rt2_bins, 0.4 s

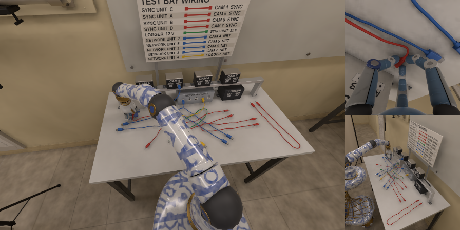R 634 319 816, 13 -1 -99, -8 100 -3, 18, tips 0 -17 147, 14 9 146, -15 8 147. Base. Head -8 50. Camera 16 140 1524, 64 -9 -77, -14 -99 0

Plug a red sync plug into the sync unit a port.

0 128 128 126 128 128 128 233 128 126 127 125 126 127 127 129 128 128 128 128 128 128
